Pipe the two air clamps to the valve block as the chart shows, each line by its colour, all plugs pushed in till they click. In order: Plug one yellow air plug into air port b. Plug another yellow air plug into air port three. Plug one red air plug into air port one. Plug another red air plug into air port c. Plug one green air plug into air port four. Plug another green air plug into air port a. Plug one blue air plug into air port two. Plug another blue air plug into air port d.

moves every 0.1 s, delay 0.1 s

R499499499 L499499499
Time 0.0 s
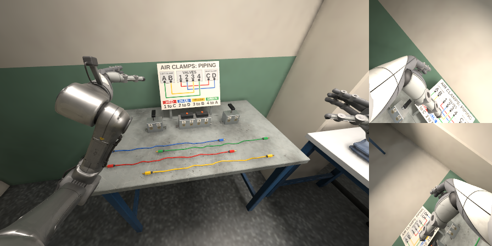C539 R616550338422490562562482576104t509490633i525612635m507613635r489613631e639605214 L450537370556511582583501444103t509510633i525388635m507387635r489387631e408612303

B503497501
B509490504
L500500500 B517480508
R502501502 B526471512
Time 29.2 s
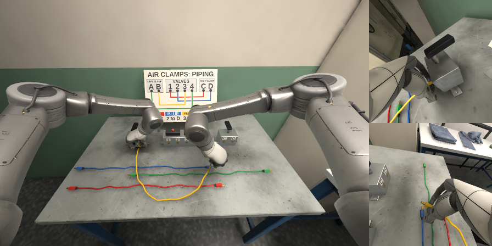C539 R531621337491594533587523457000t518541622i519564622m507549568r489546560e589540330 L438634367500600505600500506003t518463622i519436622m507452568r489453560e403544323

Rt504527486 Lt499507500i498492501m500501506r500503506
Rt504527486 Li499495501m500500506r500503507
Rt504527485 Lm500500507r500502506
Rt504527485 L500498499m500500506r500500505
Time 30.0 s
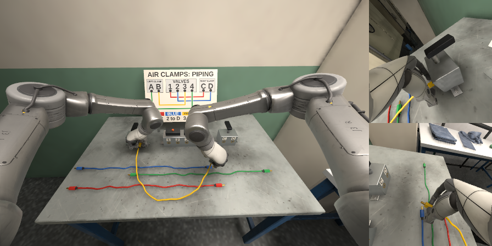C539 R531621337491594533587523457000t518541622i519564622m507549568r489546560e589540330 L438634367500600505600500506014t516470622i518428623m507453579r489456571e403544323

R498500500499499499500t504527485 L500492498
R496501501499497499500t504527486 L498484497501500500500
R492502502498496498500t504527486 L495477496502498501500
R486504503497494497500t504527486 L490472492504495501500
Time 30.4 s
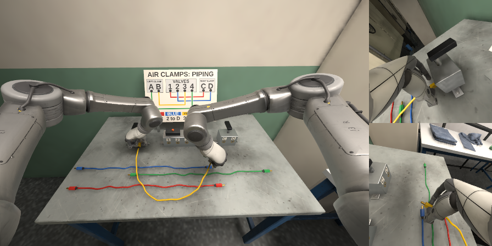C539 R530622338491595531588522458000t518541622i519564622m507549568r489546560e587540330 L438631366500600506600500506014t516470622i518428623m507453580r489456571e401541322

R482505506496491496500t504527486 L483471488506493500500
R477506507495489495500t504527486e467500507 L476473483508490500500
R473507508494487494500t504527485e458493507 L470477479509487501500
R472506508494487495500t504527485e459493505 L467482477509486501500
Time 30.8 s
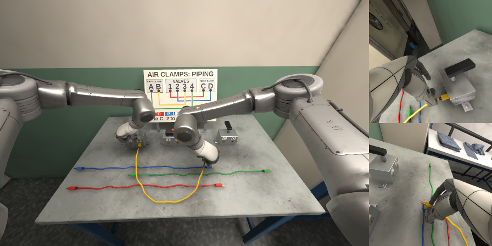C539 R523624340494597524594514468000t518541622i519564622m507549568r489546560e576540333 L431618362498599515599499517014t516470622i518428623m507453580r489456571e393533317

R474506507493487496500t504527486e464500503 L465486476509485500500
R476507507493487496500t504527486e469507502 L464490474508484500500
R477505507494488497500t504527486e472508501 L463493475507484500500
R481506507496490498500t505527486i505476486e477508501 L463498475505484499500e475496475
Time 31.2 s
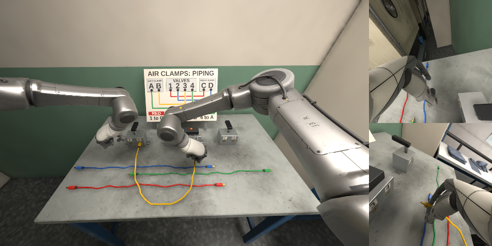C539 R511627344498599512599504487000t518541622i519564622m507549568r489546560e560539334 L416611353494596528593495538014t516470622i518428623m507453580r489456571e380528306

R486507507497492498500t505527486 L465502476504485499500
R492506506498495499500t504527485 L471504480503487499500
R496505504499497500500t504527485 L478505484501490499500
R499503503t504527485 L485503489500493500500
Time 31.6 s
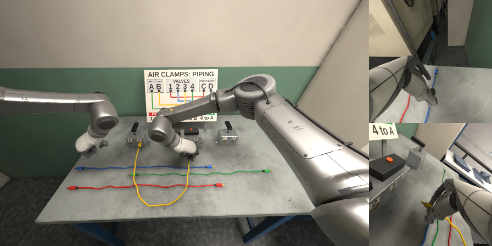C539 R505631347501600506600499499000t518541622i519564623m507549568r489546560e552543335 L400613343489594533582490556014t516470622i518428623m507453580r489456571e369528295

R501502502t504527485 L491503493500496500500
Rt504527485 L496501496500498500500
Rt504527485
Rt504527485
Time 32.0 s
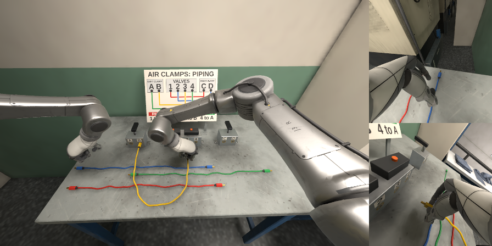C539 R504632348500600506600500500000t518541622i519564623m507549568r489546560e551544335 L395615340487594532578489562014t516470622i518428623m507453580r489456571e366529291

Rt504527485
Rt504527485
Rt504527485
Rt504527485
Rt504527485
Rt504527485
R502499499t504527485
Rt504527485 L502499500
Rt504527485
Rt504527485
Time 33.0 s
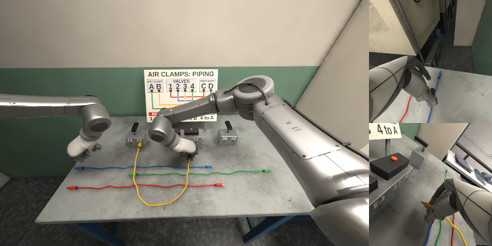C539 R504632348500600506600500500000t518541622i519564623m507549568r489546560e552544335 L395614340487594532578490562014t516470622i518428623m507453580r489456571e366529291

Rt504527485
R501500501t504527485
R501502506t504527485
R500503512501499500500t504527485
R500504517t504527485
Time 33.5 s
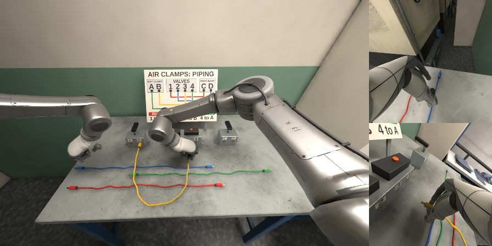C539 R504632349500600506600500500000t518541622i519564623m507549568r489546560e551544335 L395615340487594532578490562014t516470622i518428623m507453580r489456571e366529291

R500504520501499501500t504527485
R501502520501499501500t504527485
R501500518t504527485
R500499516t504527485
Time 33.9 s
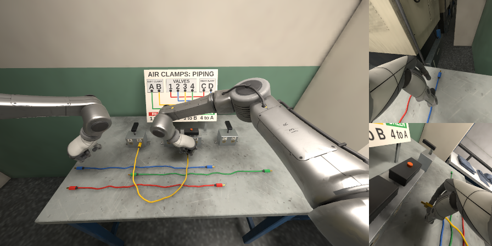C539 R504634358500600506600500501000t518541622i519564623m507549568r489546560e550545334 L395615340487594532578490562014t516470622i518428623m507453580r489456571e366529291

R500499514501500500500t504527485
R501499512t504527485
R501499509t504527485
R501499507t504527485
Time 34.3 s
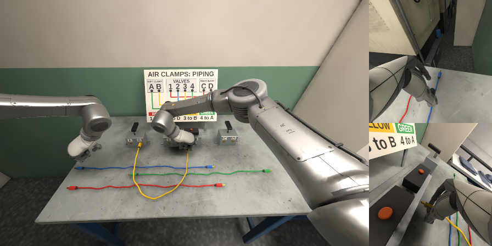C539 R504634365500600507600500501000t518541622i519564623m507549568r489546560e548546334 L395615340487594532578490562014t516470622i518428623m507453580r489456571e366529291

R501499505t504527485
R501499503t504527485
R501499502t504527485
Rt504527485
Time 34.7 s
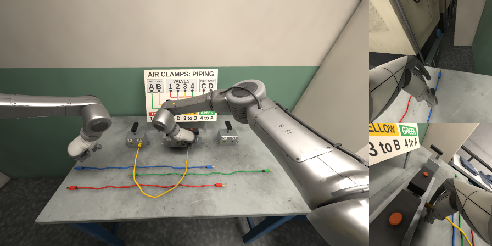C539 R503634367500600507600500501000t518541622i519564623m507549568r489546560e547546334 L395614340487594532578490562014t516470622i518428623m507453580r489456571e366529291

R501499501t504527485
Rt504527485
Rt504527485
R501499502t504527485
R501499505t504527485
